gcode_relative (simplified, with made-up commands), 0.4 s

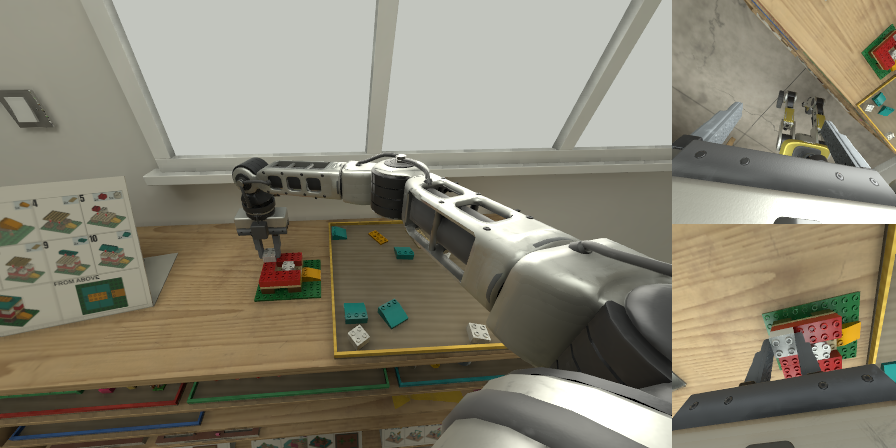R 566 -139 70, 0 1 -100, -49 -87 -1, 31. L 336 221 398, 0 0 -100, 0 -100 0, 110. Base. Head -33 35. Camera 112 -48 459, 69 -45 -57, -54 -84 0

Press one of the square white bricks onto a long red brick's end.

T1 G91 G1 X-0.4 Y-0.7 Z3.2 A0.0 B0.0 C0.0 S20.9
